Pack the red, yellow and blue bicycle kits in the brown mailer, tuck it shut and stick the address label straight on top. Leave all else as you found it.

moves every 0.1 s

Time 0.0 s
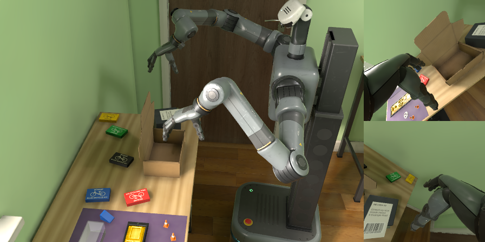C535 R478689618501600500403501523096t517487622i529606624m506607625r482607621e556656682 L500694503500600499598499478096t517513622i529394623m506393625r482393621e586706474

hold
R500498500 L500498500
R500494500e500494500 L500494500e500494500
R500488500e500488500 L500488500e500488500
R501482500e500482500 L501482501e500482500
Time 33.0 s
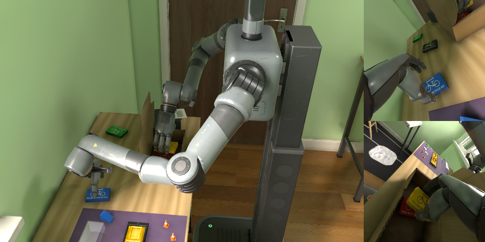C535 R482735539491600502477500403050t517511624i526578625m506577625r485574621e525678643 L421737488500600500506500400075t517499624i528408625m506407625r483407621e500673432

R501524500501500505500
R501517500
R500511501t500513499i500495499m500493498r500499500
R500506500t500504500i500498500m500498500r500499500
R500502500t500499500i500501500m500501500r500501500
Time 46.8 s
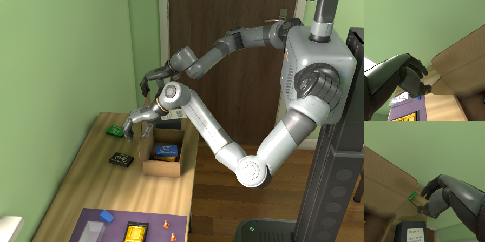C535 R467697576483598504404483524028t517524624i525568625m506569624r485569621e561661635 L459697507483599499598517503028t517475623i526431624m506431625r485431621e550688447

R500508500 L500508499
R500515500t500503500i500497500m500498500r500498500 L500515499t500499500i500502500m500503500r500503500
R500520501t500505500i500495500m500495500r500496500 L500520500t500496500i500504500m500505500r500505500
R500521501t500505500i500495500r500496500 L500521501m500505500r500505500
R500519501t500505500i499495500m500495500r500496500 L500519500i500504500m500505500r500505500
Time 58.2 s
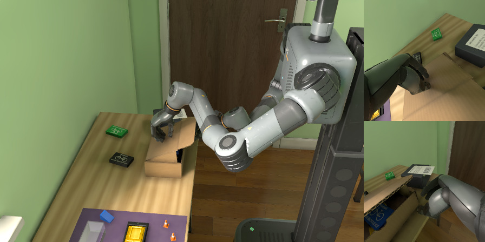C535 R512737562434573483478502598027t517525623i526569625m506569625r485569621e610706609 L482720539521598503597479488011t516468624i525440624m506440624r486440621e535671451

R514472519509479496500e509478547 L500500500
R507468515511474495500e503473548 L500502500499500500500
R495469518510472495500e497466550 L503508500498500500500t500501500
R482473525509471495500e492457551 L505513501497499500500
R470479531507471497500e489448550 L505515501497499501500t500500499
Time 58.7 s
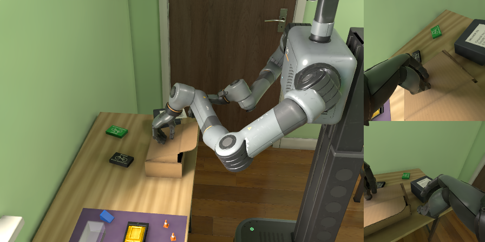C535 R511721574454583468432490572028t517525623i526569625m506569625r485569621e611689635 L483723539521598500597479489012t516468624i525440624m506440624r486440621e535672452

R467484534506471498500e488442545 L505513501497499500500t500503500i500497500m500497500r500497500
R472490533507471498500e490440538 L505509501t501503500
R479495528509471498500e490444528 L504504501499500498500t501505500i500496500m500497500r500496500
R483498524510471498500e487449519 L504502500t501504500i501494501m500496501r500497500
R483500517510471499500e482458512 L504502499t500502500i501494501r500497500
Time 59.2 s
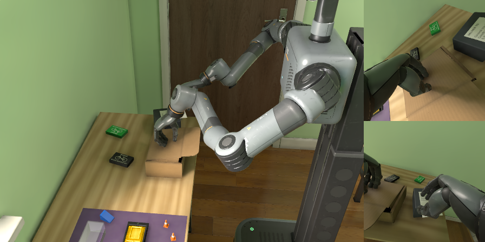C535 R500718588477590463404486524028t517525623i526569625m506569625r485569621e604659653 L485726539523597498597477491021t517473624i525436624m506435625r486435621e535673453

R478502503510472501500e472474504 L505503499500500499500t500503500i501492501m500495500r500496500
R473504488510471502500e461484498 L505504500
R469506472510471503500e450492491 L504503500501500500500t500505500i501492500m500495500r500495500
R467508463509471504500e443492485 L504503500501501502500t500502500i501494500m500498500r500497500
R466508459509471504500 L505504499500501504500t500505500i501491500m500495500r499495500
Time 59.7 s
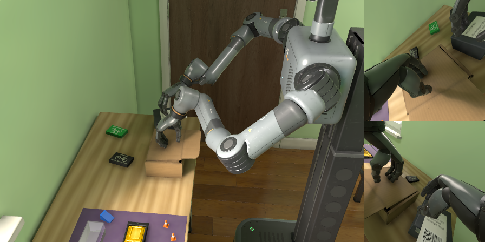C535 R485721577491595470407481468028t517525623i526569625m506569625r485569621e582650651 L488727538521598498597479490032t517477624i526428624m506429625r485429621e536674452

R467507460509472504500 L505504499500500504500t500503500i501493500m500497500r500497500
R473505467508476504500e448476472 L504503500t500506500i501490500m500494500r499494500
R478504473507481503500 L502502500500500501500
R481504475506483503500 L502501500500500501500t500501500i501494500m500498500r500499499
R480503481506486503500e467478468 L502501500t500504500i501492500m500495500r500496500
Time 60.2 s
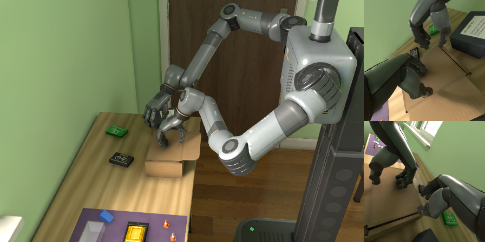C535 R473724562495598479426482435028t517525623i526569625m506569625r485569621e553636634 L489728538517599498598483490044t517482624i527420624m506423625r485423621e537675451

R483502485505488502500e484503481
R489503484504488501500e490520487 L501501500500500500500r500497500
R489503484504488502500e491520486 L501501500e499499498
R488503484504488502500e489520483 L502501500500500500500t500501500
R482503479505485502500e485521473 L502500500t500504500i500497500m500498500r500497500
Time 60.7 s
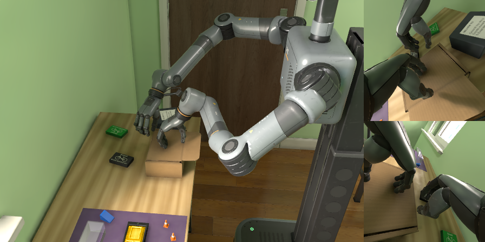C535 R464726553495599487446486417028t517525623i526569625m506569625r485569621e546643625 L490728538516599498598484490053t517486624i527414624m506419625r484420621e537675450

R477508471506480503500e480526457 L503500499500500501500t500502500i500500501m500499500r500499500
R480516471506480503500 L503500499t500505500i500497501m500495500r500495500
R489528479504486502500 L503500499t500502500i500500501m500498500r500498500
R499530490503493502500 L504500500500500500500t500506500i500496500m500494500r499494500
R506525497 L504501500500500501500t500503500i500499500m500498500r500498500
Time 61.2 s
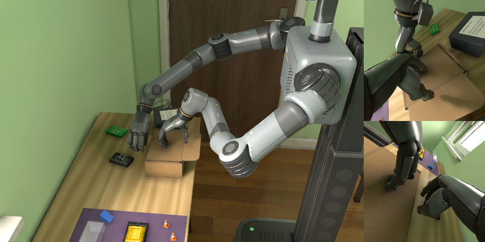C535 R458737541495600493469492405028t517525623i526569625m506569625r485569621e539656604 L491728538515599499598485490064t517492624i528410625m506414625r484414621e538675449

R506516501 L504500500t500507500i501495499m500494500r499494500
R503507501 L504500500t500503500i500498499m500497500r500497500
L503500500500500500500t500506500i500495500m500492500r499493500
L503500500t500502499i500501500m500496500r500498500
L503500500t500506500i500497501m500490500r499494500
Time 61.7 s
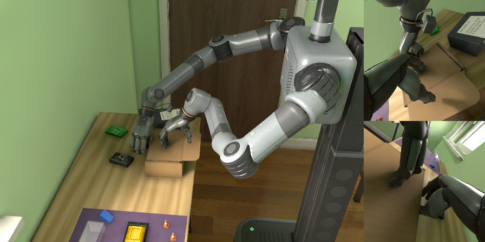C535 R459740542494600493468492406028t517525623i526569625m506569625r485569621e539658604 L493727538514599499599486490075t517498624i528406625m506407624r483408621e539675449

L503500499500500501500t500503500i500501500m500495500r500499500
L503500499t500506500i500495500m500490500r499494500
L503500500i500497500m500494500r500498500
L504500500t500506499i501493500m500490499r499493500
L504500500m500492499
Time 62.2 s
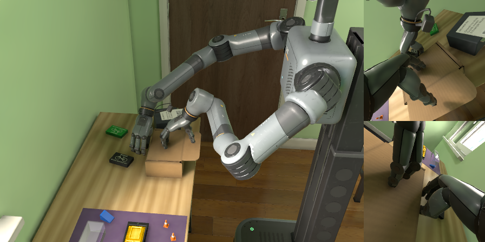C535 R459740542494600493468492406028t517525623i526569625m506569625r485569621e539658604 L495727538513599499599487490094t516507623i529398625m506395624r483400621e539676448

hold
L501500500m500498500
Lm500501500
hold
Li500501500m500504501
R502499499 L501502500500500503500m500504501
R506499499500499500500 L504506500501500508500m500506501r500501500
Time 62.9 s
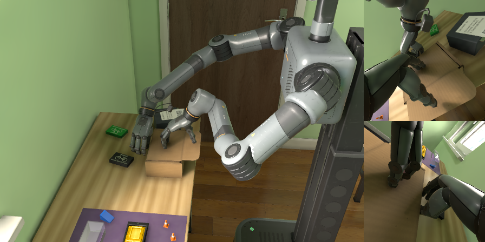C535 R459740541494600493468492406028t517525623i526569625m506569625r485569621e539658605 L495727538511599499599489490096t516508623i529399625m506394624r482398621e540676448

R508499498 L507509499501500513500t501500501m500505501
R508499498 L510512499501499516500t501499501i500501500m500507501
R506499498 L510513499502499517500e511510495
L509514500502500518500t500497501i500502500m500502500r500501500e510509496
Rt500499500 L507515500502500518500t501489502i500506501m500503500
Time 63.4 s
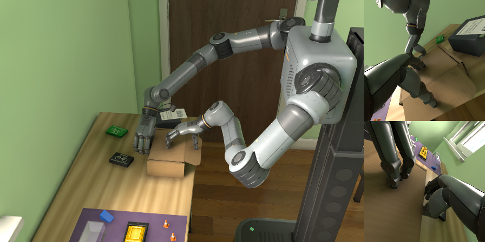C535 R463739541494600493469492405028t517525623i526569625m506569625r485569621e540657608 L498732537477597502597523491092t516508623i528401625m506397624r483399621e545681445

L504516500501500517500t501481504i499510502m500506501
L501515500501500515500t501479503i499511502m500508501
L500512500501500512500t501486502i499508501
L501512499501500510500t502492501i500505501m500503500
L501514498500500511500t503500500i500499500m500499500
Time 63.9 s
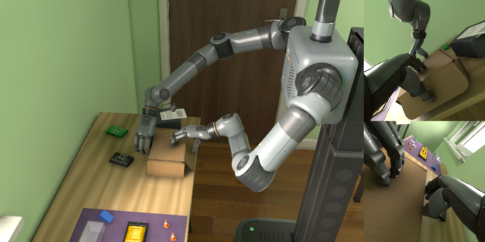C535 R463739541494600493469492405028t516525623i526569625m506569625r485569621e540657607 L500734538456590505590544492075t514497626i528407626m506404625r483399621e549685445

L503515497500500511500t503513497i501490498m500491499r500495500e504506503
Rt501500501 L503515498501500508500t503516496i501488497m500489499r499494500e503505503
L501510499501500505500t503513497i501491498m500491500
Rt502500500 L500504499500499503500t502508498i501494498m500495500
L497497499m500498500
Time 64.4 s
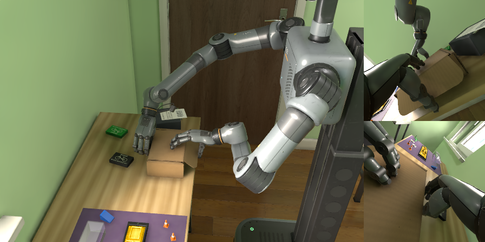C535 R462740541494600493469492405028t517525624i526569625m506569625r485569621e540657608 L502737537446584505584554492096t517518620i529392622m506391624r482393621e550687446

L492492500t501499500i500503501m500501500
L489486501500500500500t500492503i499509503m500503500r500505500
L487481501500500499500t500483506i499512504m500505501r501508500
L487478501500500499500t500487505i500503501m500506500r500503500
L488476501t501490503i500501500m500501500r500501500e491489498
